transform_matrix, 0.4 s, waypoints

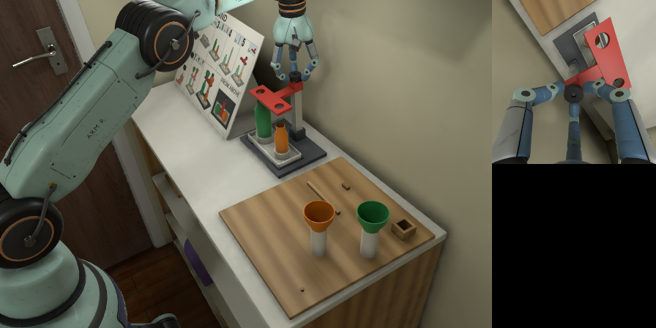R 617 171 208, 0 0 -100, -51 86 0, 34, tips 0 -25 146, 21 12 147, -21 12 147. Base. Camera 115 -603 714, 31 70 -65, 87 -48 -11
matrix: -0.861 -0.509 -0.003 0.617 -0.509 0.861 -0.003 0.171 0.004 -0.001 -1.000 0.208; gripper: 0.034; thumb: 0.000 -0.025 0.146; index: 0.021 0.012 0.147; middle: -0.021 0.012 0.147
base: 0.000 0.000 0.000

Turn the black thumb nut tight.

matrix: -0.140 -0.990 -0.006 0.617 -0.990 0.140 -0.004 0.171 0.004 0.005 -1.000 0.207; index: 0.021 0.012 0.146
